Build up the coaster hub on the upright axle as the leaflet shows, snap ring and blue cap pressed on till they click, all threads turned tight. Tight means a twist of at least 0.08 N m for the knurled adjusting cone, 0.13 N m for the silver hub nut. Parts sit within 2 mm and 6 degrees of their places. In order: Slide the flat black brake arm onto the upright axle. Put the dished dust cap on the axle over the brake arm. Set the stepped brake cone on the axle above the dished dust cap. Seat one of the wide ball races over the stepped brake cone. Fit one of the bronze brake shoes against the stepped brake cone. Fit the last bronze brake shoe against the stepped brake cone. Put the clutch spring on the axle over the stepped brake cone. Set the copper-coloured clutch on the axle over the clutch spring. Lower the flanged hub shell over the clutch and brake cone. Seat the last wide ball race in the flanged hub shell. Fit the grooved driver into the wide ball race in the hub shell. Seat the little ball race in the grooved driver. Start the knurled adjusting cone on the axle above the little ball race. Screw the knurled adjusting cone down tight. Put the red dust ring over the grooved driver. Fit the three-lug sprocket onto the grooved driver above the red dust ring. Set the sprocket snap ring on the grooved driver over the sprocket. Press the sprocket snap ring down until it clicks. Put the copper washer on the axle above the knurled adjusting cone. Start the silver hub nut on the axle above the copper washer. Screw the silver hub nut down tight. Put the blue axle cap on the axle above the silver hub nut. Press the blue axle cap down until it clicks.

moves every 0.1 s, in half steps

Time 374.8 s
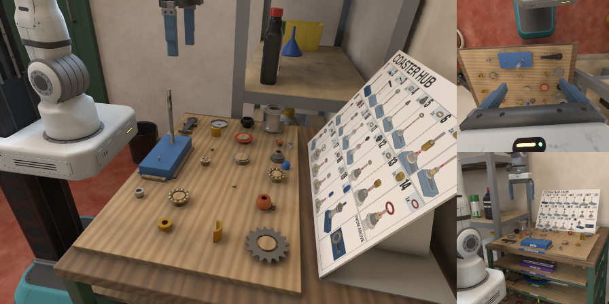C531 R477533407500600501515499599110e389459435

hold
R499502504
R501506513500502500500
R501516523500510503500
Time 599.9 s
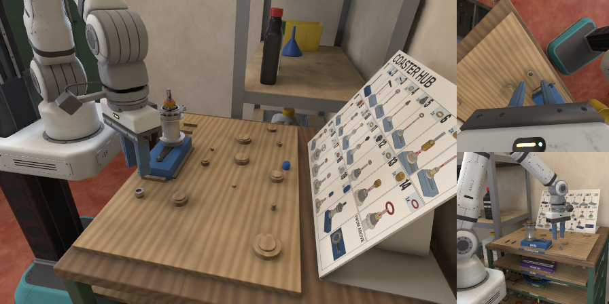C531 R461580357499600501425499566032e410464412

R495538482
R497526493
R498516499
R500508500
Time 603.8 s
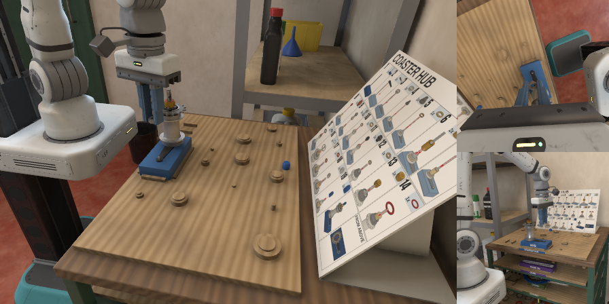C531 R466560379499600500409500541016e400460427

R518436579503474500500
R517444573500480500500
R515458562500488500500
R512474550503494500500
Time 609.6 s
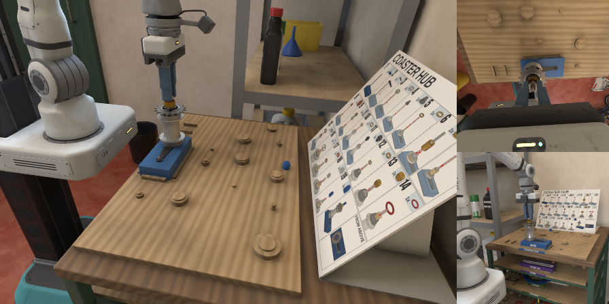C531 R470557397499600500484500401019e394459433

hold
hold
R500500500500492500500
R500500500500454500500
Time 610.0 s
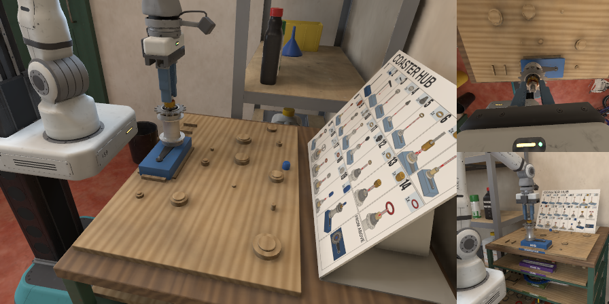C531 R470558397499600500490500400026e394459433

R500500500500416500500
R498498499500398500500
R500498500500394500500
R500500500500392500500
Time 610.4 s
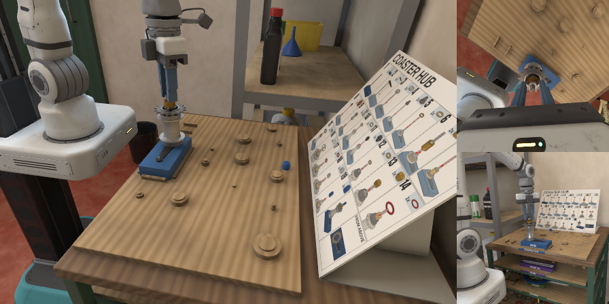C531 R470558397500600500562500422026e394459433

R500500500500392500500
R500500500502394501500
R500498500502394501500
R500500500500394500500
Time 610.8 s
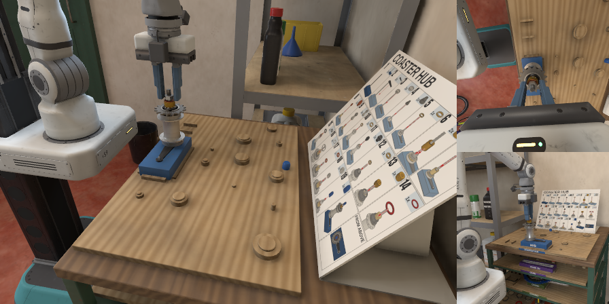C531 R470557396500600501600500491026e394459433

R500500500500394500500
R500498500500394500500
R500498500500394500500
R500500500500392500500
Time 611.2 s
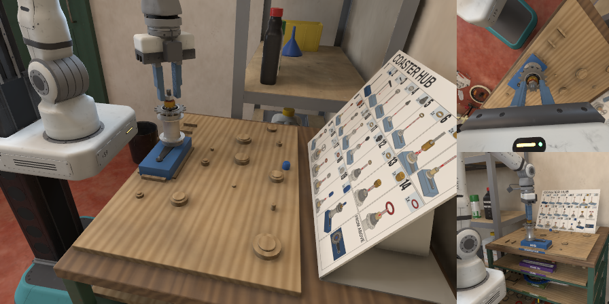C531 R470557397500600501576500565026e394459433

R500500500500392500500
R500500500500394500500
R498498499499394502500
R500498500499394502500
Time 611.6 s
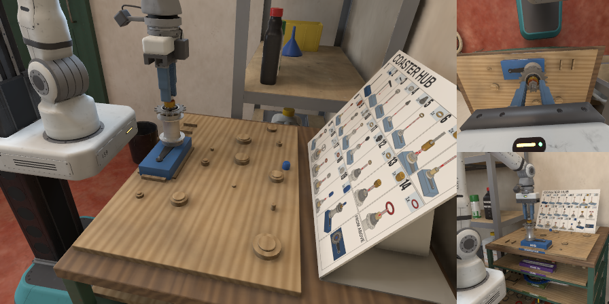C531 R470557396499600500506500600026e394459433

R500500500500394500500
R500500500500394500500
R500500500500392500500
R500500500500392500500
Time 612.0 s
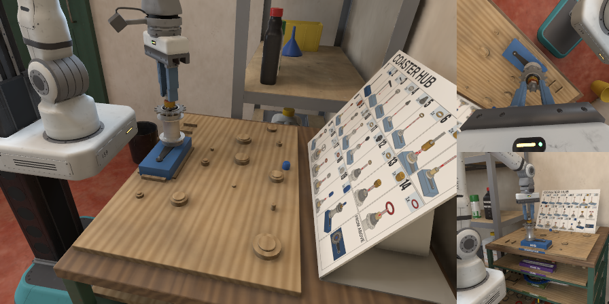C531 R470557397500600500432499573026e394459433

R500498500500394500500
R500498500500394500500
R500500500500394500500
R500500500500394500500
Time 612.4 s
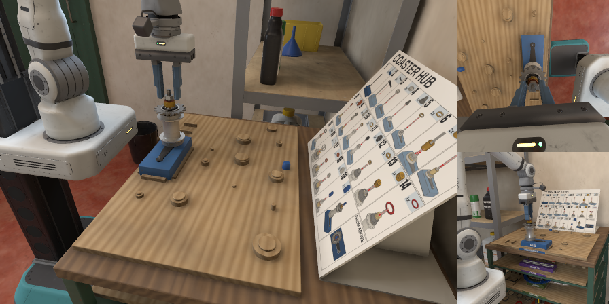C531 R470557397500600500400500502026e394459433

R500498500500400500500
R500498500500438500500
R500500500500478500500
hold
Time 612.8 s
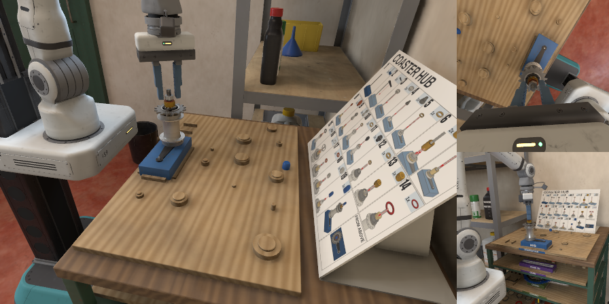C531 R470557397500600500407500464026e393459433

R500500500500500500484
hold
hold
hold
hold
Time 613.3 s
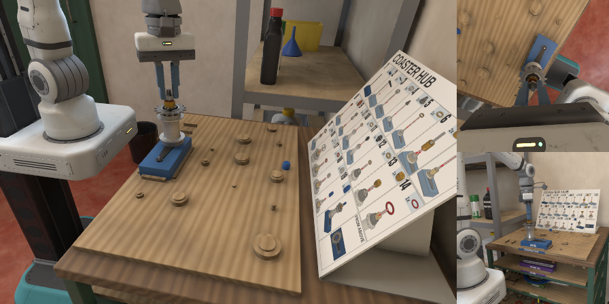C531 R470557396500600500407500464017e393459433

hold
R500500500500508500493
R500500500500546500500
R500500500500584500500
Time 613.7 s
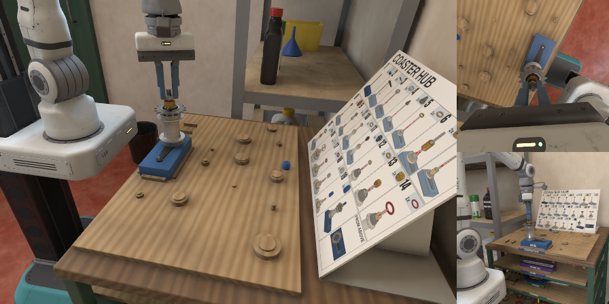C531 R470557396500600500402500478016e393459433

R500500500500602500500
R500500500500606500500
R500500500500606500500
R500500500500606500500
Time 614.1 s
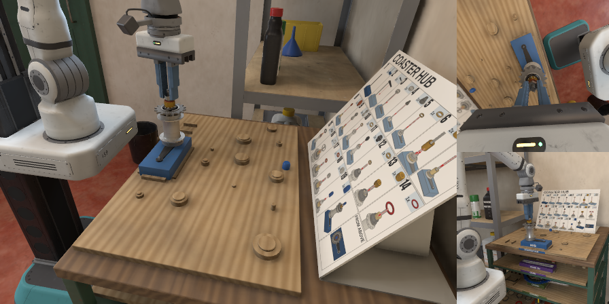C531 R470557397499600501415499553016e394459433

R500500500500608500500
R500500500500608500500
R500500500500606500500
R500500500500606500500
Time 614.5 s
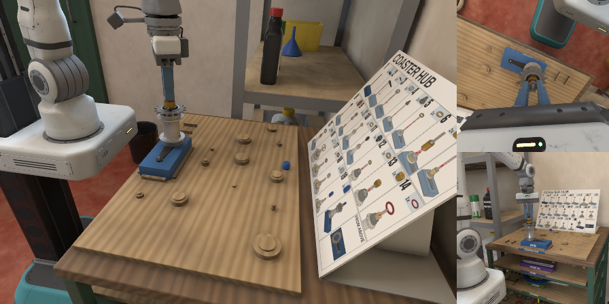C531 R470557397499600501480499598016e394459433

R500500500500606500500
R500500500500606500500
R500500500500608500500
R501500498500608500500
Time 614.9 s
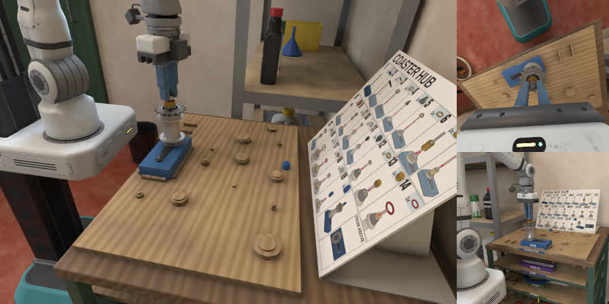C531 R470557397500600501557499582016e393459433

R501500498500606500500
R501500498498606499500
R501500498498606499500
R501500498500606500500
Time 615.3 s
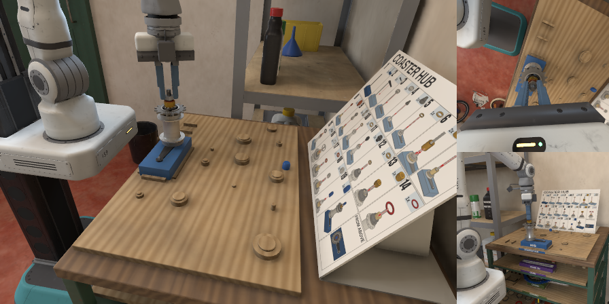C531 R470557397500600501599500516016e393459433

R501500498500606500500
R501500498500608500500
R500500500500608500500
R500500500498606499500
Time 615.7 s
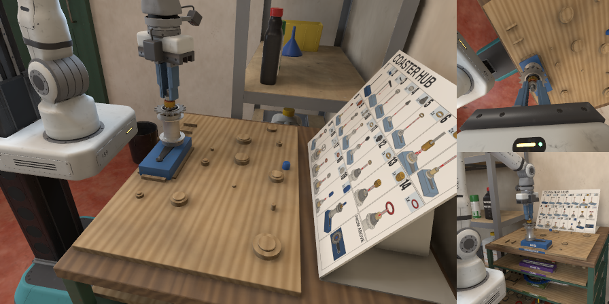C531 R470557397500600501580501440016e394459433

R498500499498606499500
R498500499500606500500
R498500499500606500500
R498502499500600500500
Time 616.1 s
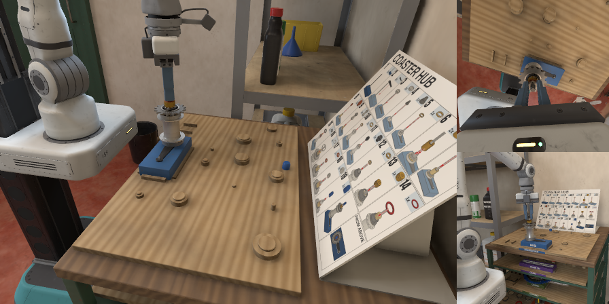C531 R470557397500600500512500401016e393459433

R500500500500562500500
R500500500500522500500
hold
hold
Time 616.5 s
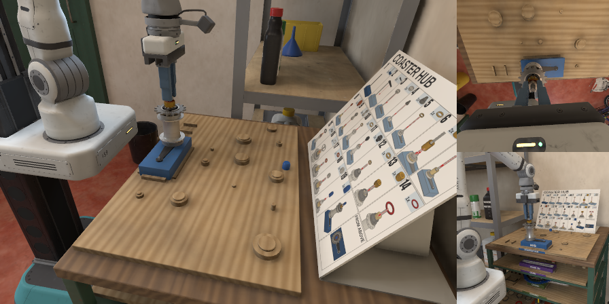C531 R470557397500600501484500401016e394459433

R500500500500500500510
hold
hold
hold
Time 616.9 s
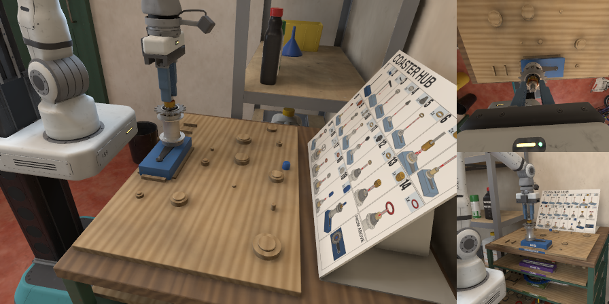C531 R470557397500600501484500401026e394459433

R500500500500492500500
R500500500500454500500
R500500500500416500500
R500500500500398500500
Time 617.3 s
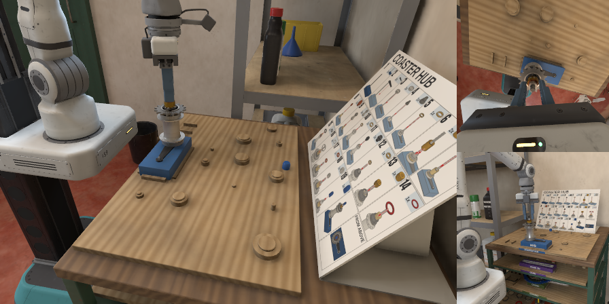C531 R470557397500600500527501404026e394459433

R500500500500394500500
R500500500500392500500
R498500499500392500500
R498500499500394500500
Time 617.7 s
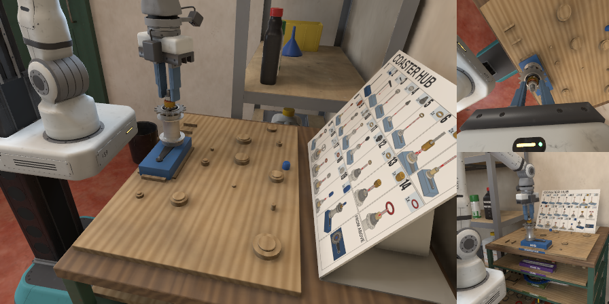C531 R470557396500600500588500453026e393459433

R500500500500394500500
R500500500500394500500
R500500500500394500500
R500498500500394500500
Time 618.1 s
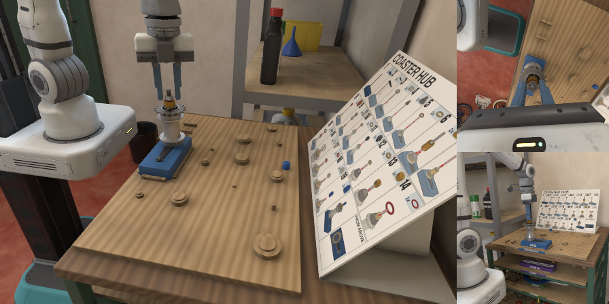C531 R470557396500600501595500531026e393459433

R500498500499394502500
R500500500499392502500
R500500500500392500500
R500500500500394500500
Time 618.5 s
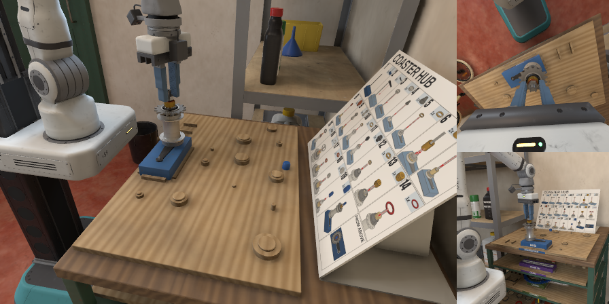C531 R470557396500600501544499590026e393459433

R499500502500394500500
R500500500502394501500
R500500500499394502500
R500500500500394500500
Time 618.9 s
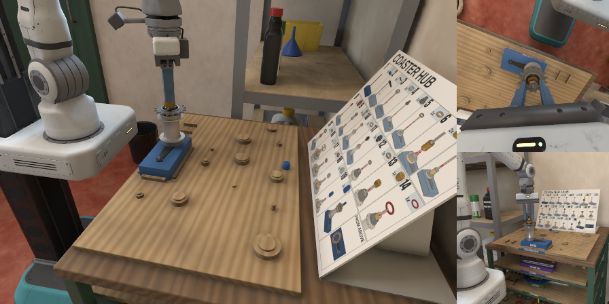C531 R470557397499600500466499594026e394459433

R500500500500392500500
R500500500500392500500
R500500500500394500500
R500498500500394500500
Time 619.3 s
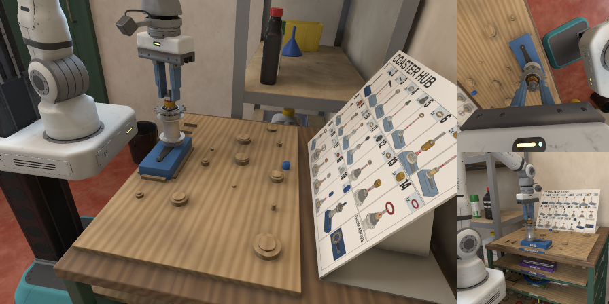C531 R470557397499600501408499540026e394459433

R500498500500394500500
R500500500500394500500
R500500500500400500500
R500500500500438500500
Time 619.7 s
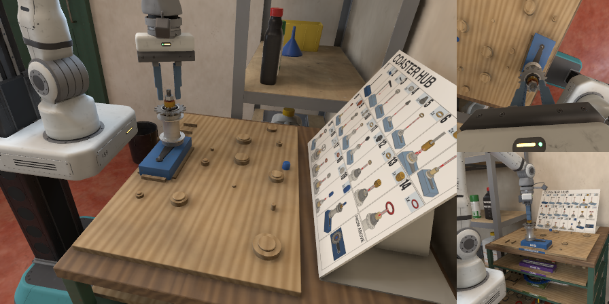C531 R470557397499600500405500468026e394459433

R500500500500478500500
hold
R500500500500500500484
hold
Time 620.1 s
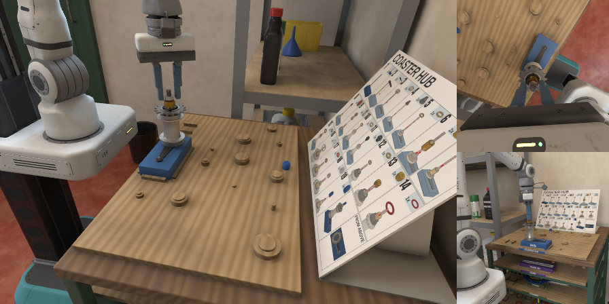C531 R470557397499600500407500464024e394459433

hold
hold
hold
hold
R500500500500508500493
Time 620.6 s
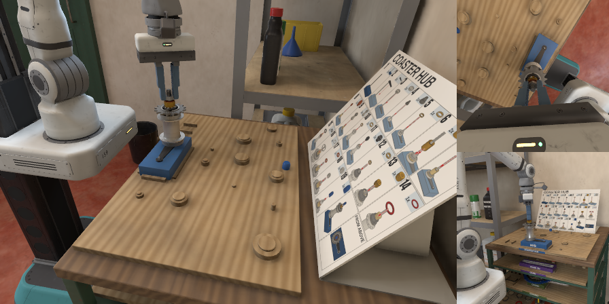C531 R470557397499600500407500464016e394459433

R500500500500546500500
R500500500500586500500
R500500500500602500500
R500500500500606500500
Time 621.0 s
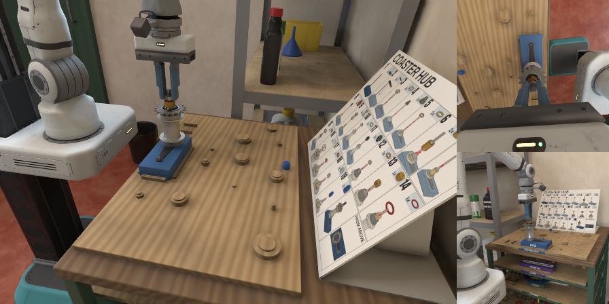C531 R470557397499600501403499526016e394459433

R500500500500606500500
R500500500500606500500
R500500500500608500500
R500500500500608500500
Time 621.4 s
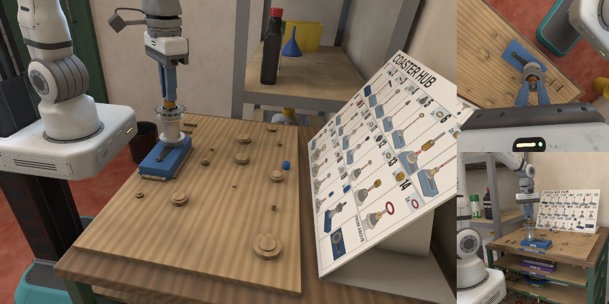C531 R470558397499600501452499588016e394459433

R500500500500606500500
R500500500500606500500
R500500500500606500500
R500500500500606500500
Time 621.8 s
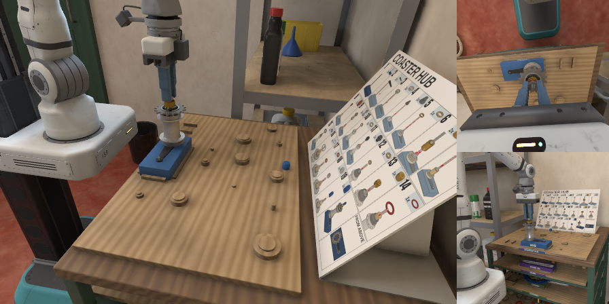C531 R470558397500600501530499596016e394459433

R500500500500608500500
R500500500500608500500
R500500500500606500500
R500500500500606500500
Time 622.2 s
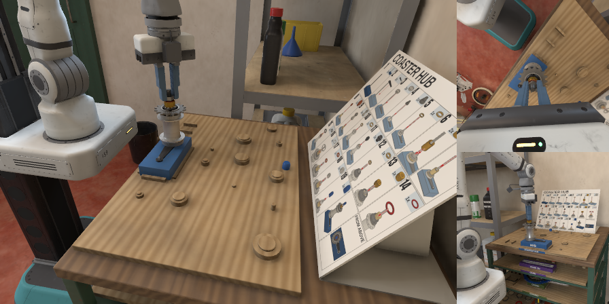C531 R470558397500600501589500545016e394459433

R500500500500608500500
R500500500500608500500
R500500500500606500500
R500500500500606500500
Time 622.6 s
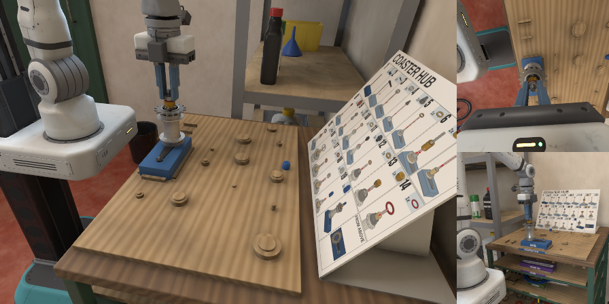C531 R470558397500600501594500466016e394459433

R500500500500606500500
R500500500500606500500
R500500500500608500500
R500500500500608500500
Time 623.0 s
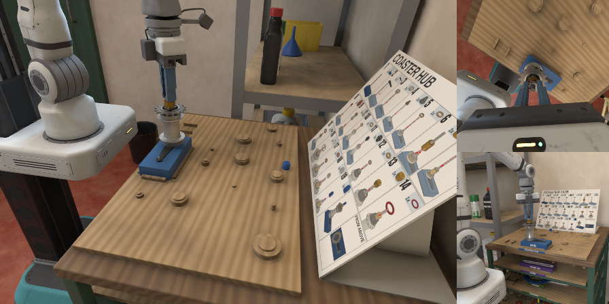C531 R470558397500600501540501409016e394459433

R500500500500606500500
R500500500500598500500
R500500500500562500500
R500500500500522500500
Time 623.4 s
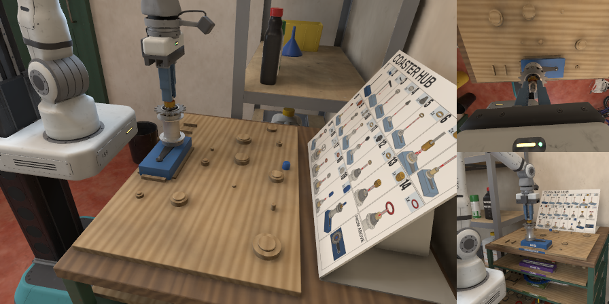C531 R470558397500600501485501401016e394459433

hold
hold
R500500500500500500510
hold
hold
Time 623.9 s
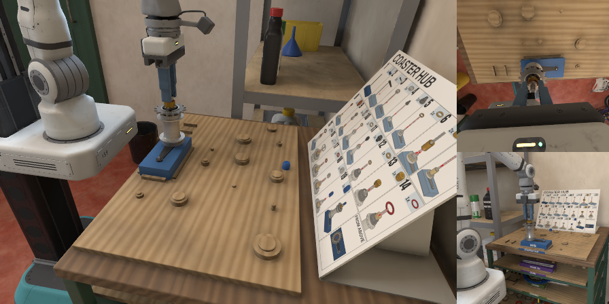C531 R470558397500600501484501401026e394459433

hold
R500500500499476502500
R500500500499434502500
R500500500500404500500
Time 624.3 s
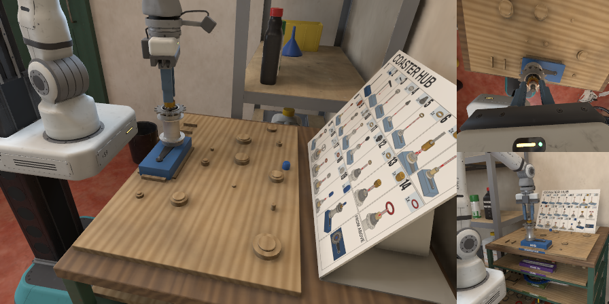C531 R470558397499600500517500401026e394459433

R500500500501394498500
R500500500500394500500
R500500500500394500500
R500498500500392500500
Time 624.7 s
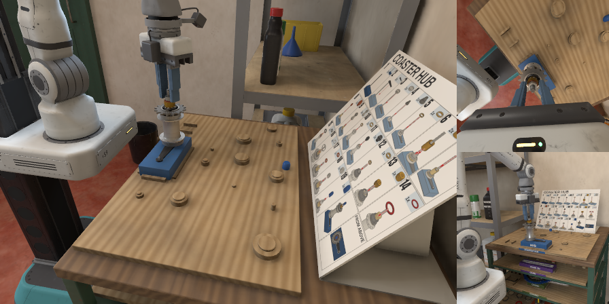C531 R470558397500600500583500444026e394459433

R498498499500394500500
R500500500500394500500
R500500500500394500500
R500500500500392500500
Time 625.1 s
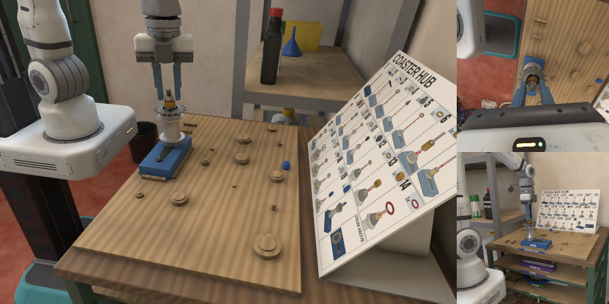C531 R470558397500600501598499520026e393459433

R500500500500392500500
R500500500499394502500
R500500500499394502500
R500500500500394500500
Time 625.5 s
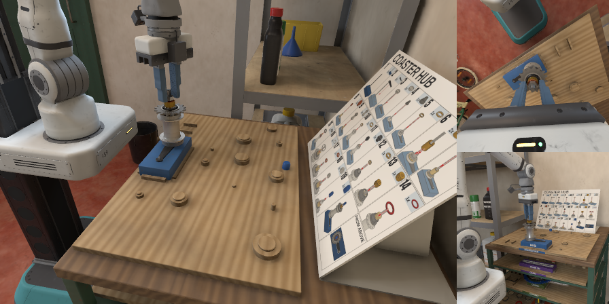C531 R470558397500600501553500585026e394459433

R500500500500394500500
R500500500500394500500
R500500500500392500500
R500498500500392500500
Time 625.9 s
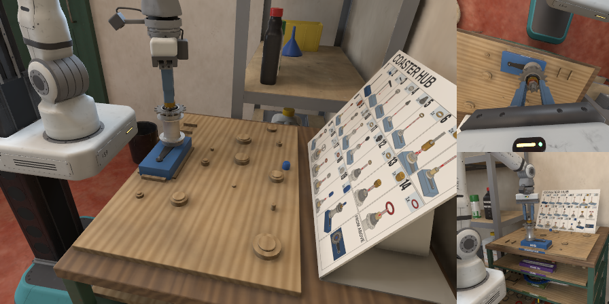C531 R470558397500600501475499597026e394459433

R500498500500394500500
R500500500499394502500
R500500500499394502500
R500500500500394500500
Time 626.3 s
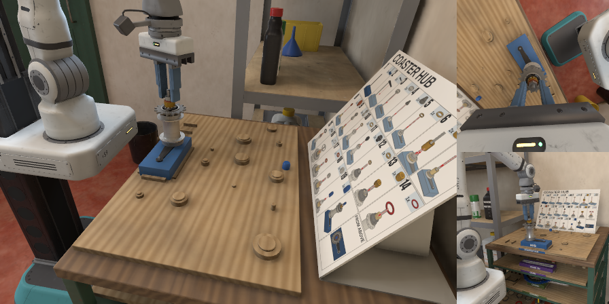C531 R470558397499600501413499550026e394459432

R498500499500394500500
R498500499500394500500
R500500500500392500500
R500500500500416500500
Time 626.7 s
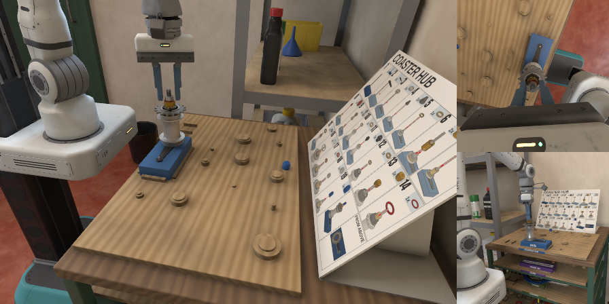C531 R470558396499600500404499473026e394459433

R500500500500460500500
hold
hold
R500498500500500500484
hold
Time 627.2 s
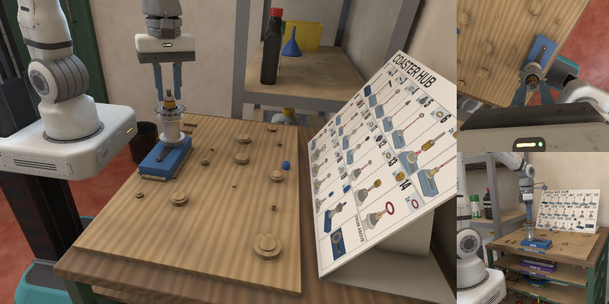C531 R470558396499600500407499464026e394459433

hold
hold
hold
hold
R500500500500526500493
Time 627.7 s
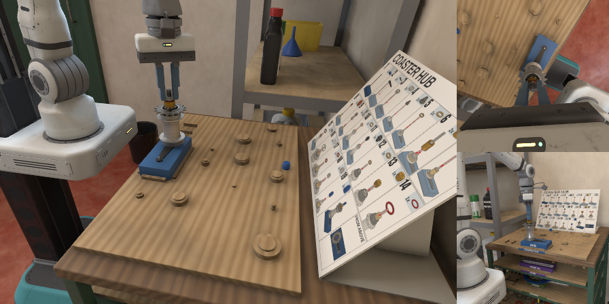C531 R470558396499600500407499464016e394459433

R500500500500568500500
R500500500500596500500
R500500500500604500500
R500500500500606500500
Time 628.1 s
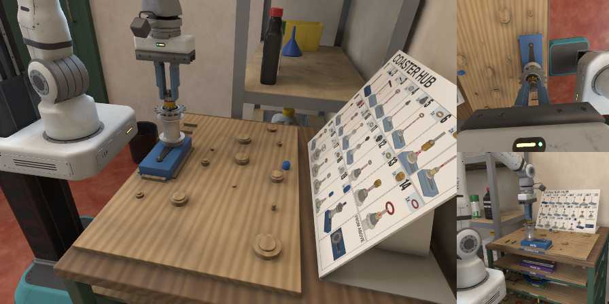C531 R470558396499600500403499526016e394459433

R500500500500608500500
R500500500500608500500
R500500500500606500500
R500500500500606500500
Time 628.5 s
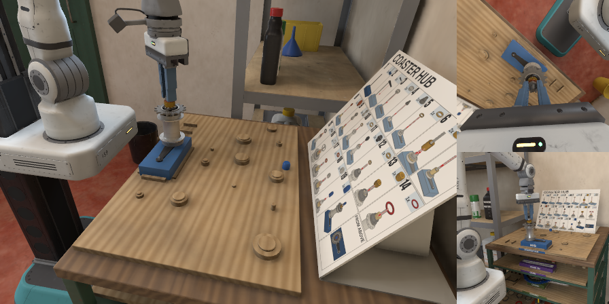C531 R470558397499600501452499588016e394459433

R500502500500608500500
R500502500500608500500
R500502500500606500500
R500502500500606500500
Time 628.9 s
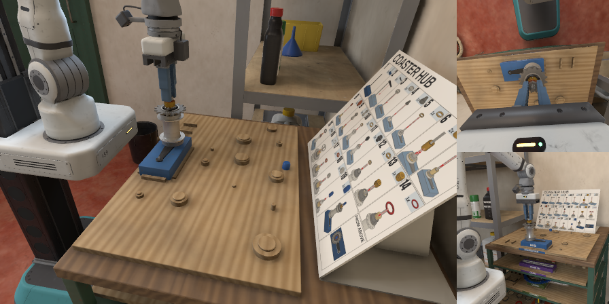C531 R470558397499600501530499595016e394459433

R501502498500608500500
R501502498498608499500
R501502498498606499500
R501502498500606500500
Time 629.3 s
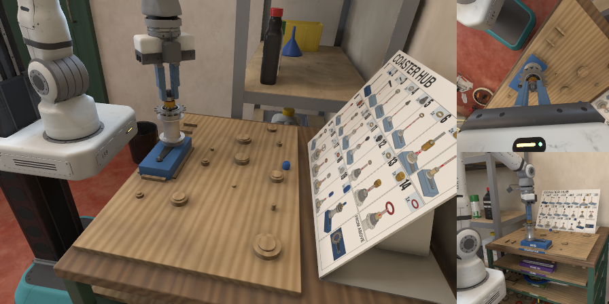C531 R470558397500600501590500544016e394459433

R501502498500606500500
R501502498500606500500
R501502498500608500500
R501502498498608499500
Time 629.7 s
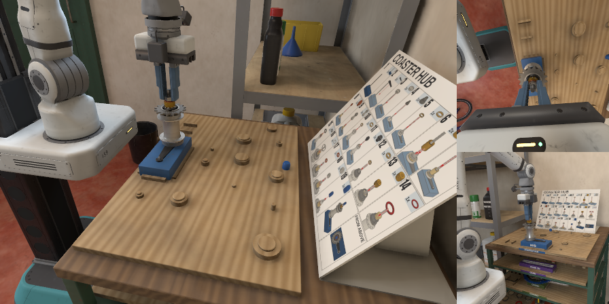C531 R470558397500600501594501465016e394459433

R500502500498606499500
R500502500500606500500
R500502500500606500500
R498502499500608500500
